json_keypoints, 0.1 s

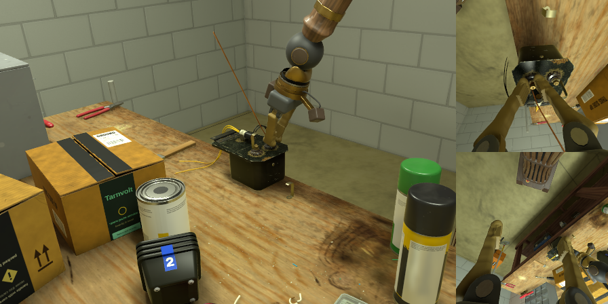R 363 21 379, 0 0 -100, 0 100 0, 100. L 563 300 105, 34 -10 -94, 27 96 -1, 9. Camera 322 1119 468, 36 -83 -42, -93 -37 -6
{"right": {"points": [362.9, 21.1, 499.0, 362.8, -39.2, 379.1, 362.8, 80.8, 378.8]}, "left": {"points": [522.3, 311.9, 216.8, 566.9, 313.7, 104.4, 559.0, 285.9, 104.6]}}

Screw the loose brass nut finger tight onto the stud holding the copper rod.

{"right": {"points": [362.9, 21.4, 498.7, 362.9, -38.9, 378.8, 362.8, 81.1, 378.6]}, "left": {"points": [533.6, 333.7, 216.4, 574.4, 315.1, 104.2, 555.6, 294.4, 104.3]}}
